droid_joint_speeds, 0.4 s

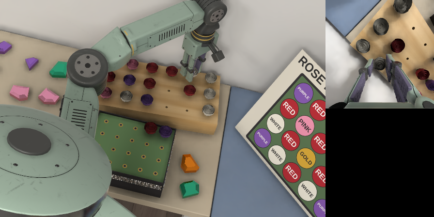R joints -37 105 90 62 77 97 82, 860 50 92, 0 0 -100, -95 32 0, 31. Torso joints 535. Base. Camera -137 -300 1261, 56 23 -79, 54 -83 13

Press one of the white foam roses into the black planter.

[-0.24, 0.18, -0.17, 0.32, -0.16, 0.14, -0.13, 0.81, 0.000, 0.000, 0.000, 0.000]
